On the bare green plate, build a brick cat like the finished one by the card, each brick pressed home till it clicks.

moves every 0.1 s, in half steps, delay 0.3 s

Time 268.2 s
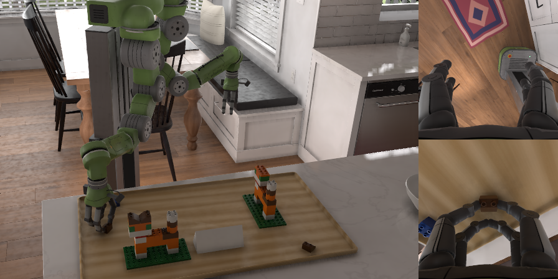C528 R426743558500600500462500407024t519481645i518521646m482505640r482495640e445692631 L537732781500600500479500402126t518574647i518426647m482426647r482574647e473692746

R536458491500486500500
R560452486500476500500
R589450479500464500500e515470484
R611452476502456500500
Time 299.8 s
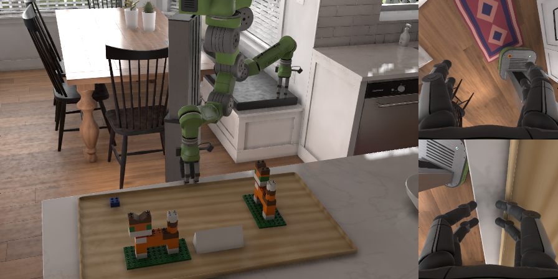C528 R494745632500600499526499404030t518472647i518519644m482519644r482472646e522697702 L609732834500600500480500402126t518574647i518426647m482426647r482574647e544692799

R522508427i500524505m500524505
R520508429i500527505m500527505
R520508429500498500500i500529504m500528504
R522508429i500529504m500529504
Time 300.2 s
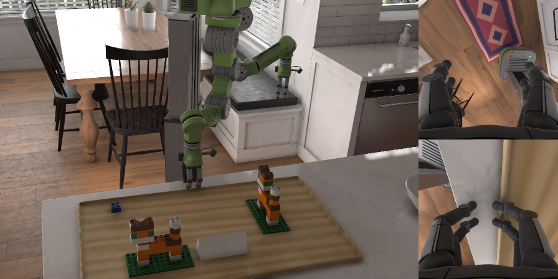C528 R497744622500600500526500404026t518472647i518515643m482515643r482472646e519697693 L608732835500600500480500402126t518574647i518426647m482426647r482574647e544692799

R522510429i500529503m500528503
R522510429i500526502m500526502
R520510431i500524501
R520510435m500522501
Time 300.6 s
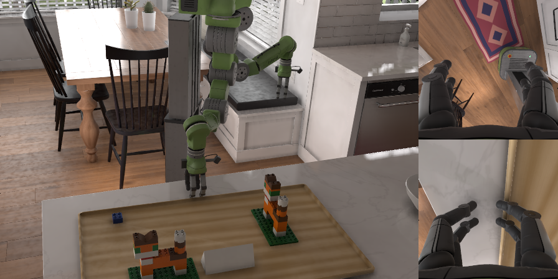C528 R500744609500600499527499404035t518472647i518524646m482524646r482472646e517697682 L608732835500600500480500402126t518574647i518426647m482426647r482574647e544692799

R516508445m500520501e499484458
R515508458i500518501m500518501
R509508470i500516501m500515501
Ri500514501m500513501
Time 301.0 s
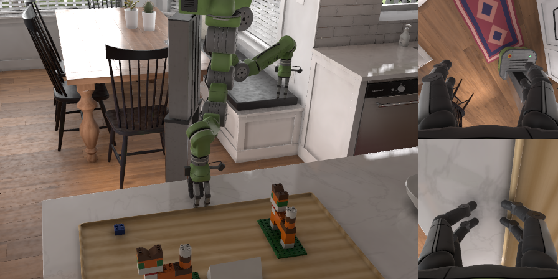C528 R504744597500600499527499404043t518472647i518531647m482531647r482472646e516695671 L608732835500600500480500402126t518574647i518426647m482426647r482574647e544692799

R504506494i500513501m500512501
R502500502i500512502m500511502
R498488514i500509501m500509501
R495474526i500506501m500505501
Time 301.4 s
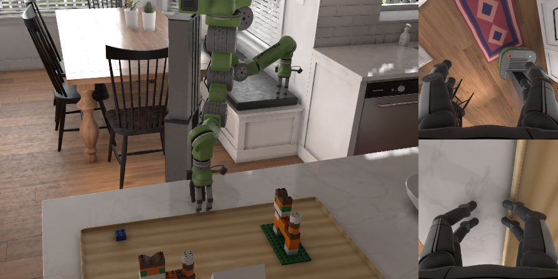C528 R505744592500600499527499404045t518472647i518534647m482534647r482472646e516693667 L609732834500600500480500402126t518574647i518426647m482426647r482574647e544692799

R489460536i500496499m500495499
R487452542i500488498m500488498
R489456536i500487498m500487498
R491466528i500490499
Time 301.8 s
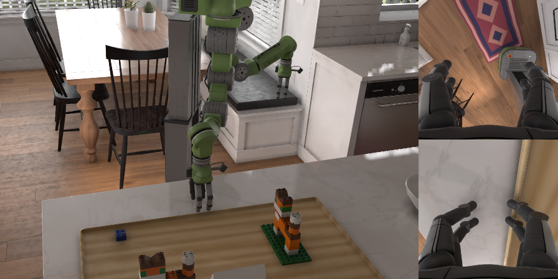C528 R505742594500600499527499404054t518472647i518543649m482542649r482472646e516693670 L609732833500600500480500402126t518574647i518426647m482426647r482574647e544692799

R495482516
Rm500498500
hold
hold
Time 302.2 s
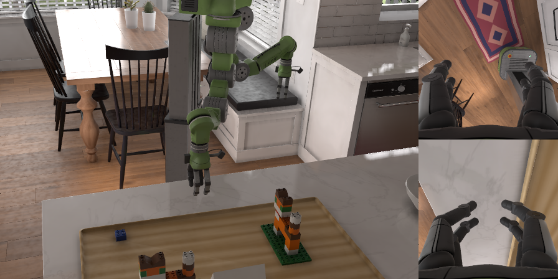C528 R502733602500600499527499404042t518472647i518530647m482530647r482472646e516691675 L609732834500600500480500402126t518574647i518426647m482426647r482574647e544692799

hold
hold
hold
hold
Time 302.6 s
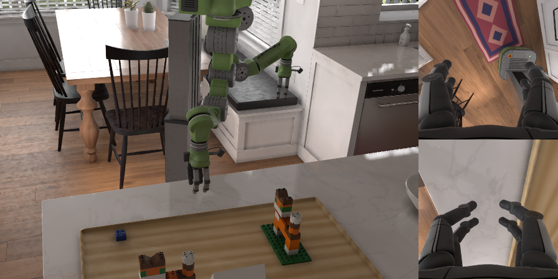C528 R502732602500600500527500404040t518472647i518528647m482528647r482472646e516690675 L609732834500600500480500402126t518574647i518426647m482426647r482574647e544692799

hold
hold
hold
hold
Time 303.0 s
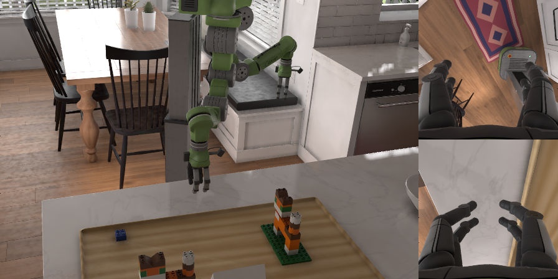C528 R502732602500600500527500404040t518472647i518528647m482528647r482472646e516690675 L609732834500600500480500402126t518574647i518426647m482426647r482574647e544692799

hold
hold
hold
hold
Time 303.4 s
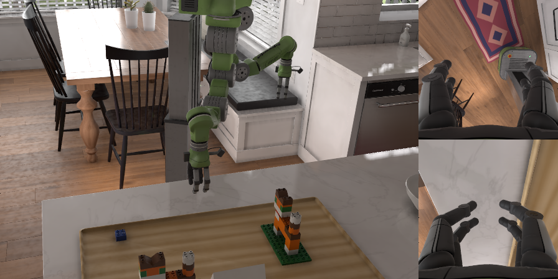C528 R502732602500600500527500404040t518472647i518528647m482528647r482472646e516690675 L609732834500600500480500402126t518574647i518426647m482426647r482574647e544692799

hold
hold
hold
hold
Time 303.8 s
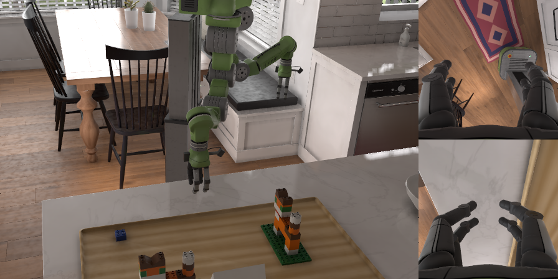C528 R502732602500600500527500404040t518472647i518528647m482528647r482472646e516690675 L609732834500600500480500402126t518574647i518426647m482426647r482574647e544692799

done
